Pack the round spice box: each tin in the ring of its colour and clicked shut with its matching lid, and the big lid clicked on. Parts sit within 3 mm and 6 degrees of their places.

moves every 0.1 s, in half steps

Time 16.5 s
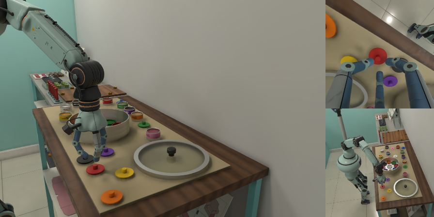C517 R447595429500600501447499585032t500476647i521512646m479512646e380485458

R500514493
hold
hold
R502500501
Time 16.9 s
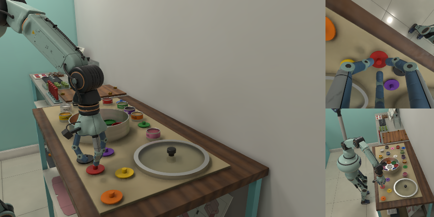C517 R447597428500600500447500585032t500476647i521512646m479512646e381487458

hold
hold
hold
R503516499t500505500i496498500m504498500
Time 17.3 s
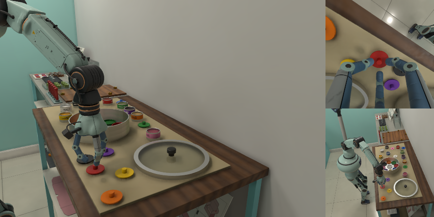C517 R447597428500600500447500585032t500476647i521512646m479512646e381487458

R504530501
R504530501t500505500i496498500m504498500
R502518501t500505500i496498500m504498500
R500508500t500505500i496498500m504498500
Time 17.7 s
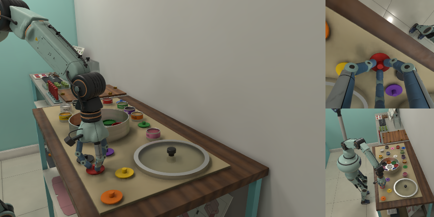C517 R448603428500600500447500585019t500483647i516509647m484509647e383490457

Rt500505500i496498500m504498500
Rt500505500i496497500m504497500
Rt500501500i496497500m504497500
Ri500499500m502499500
Rt500506497i494496496m506497496
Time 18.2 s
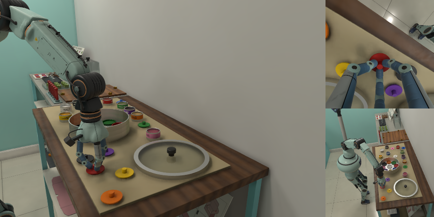C517 R448603428500600500447500585013t500485647i513507647m487507647e383490457

Rt500512494i488493492m512494492
Rt500515492i483491490m516491490
Rt500514493
hold
Ri485490491
hold
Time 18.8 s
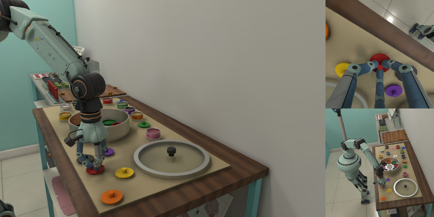C517 R448603428500600500447500585010t500488646i512508646m489507646e383490457

R500496500
R501480503
R499460509
R496444528
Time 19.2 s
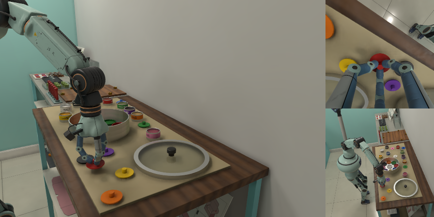C517 R448597429500600500447500585010t500488646i512507646m489507646e381488458

R490438551
R487448578
R485466598
R484478607
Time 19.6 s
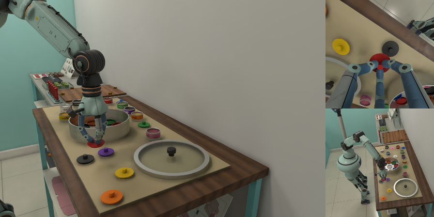C517 R445587447500600500447501585010t500488646i512507646m489507646e377476468

R483484609
R483486609
R482488610
R483492609
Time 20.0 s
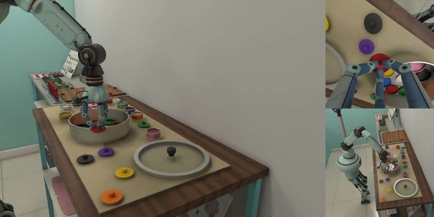C517 R442584471500600499447501585010t500488646i512507646m489507646e373469480

R483498609
R484500612
R482500610502500501500
R483498609
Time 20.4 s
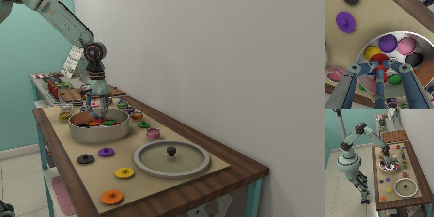C517 R438584495500600499447501585010t500488646i512507646m489507646e371466491

R482500610
R482500610
R483500609
R482500610
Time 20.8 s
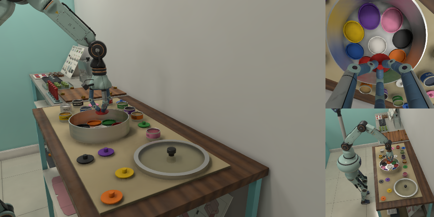C517 R434584518500600499447501585010t500488646i512507646m489507646e369466503

R482500610
R483500609
R483500609
R483502609
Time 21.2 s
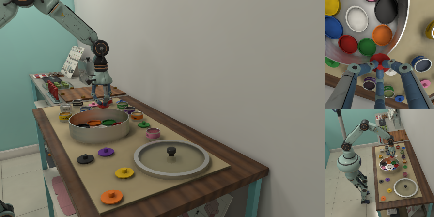C517 R431584542500600499447501585010t500488646i512507646m489507646e367468514

R482504608
R482506610
R482508610
R483510609
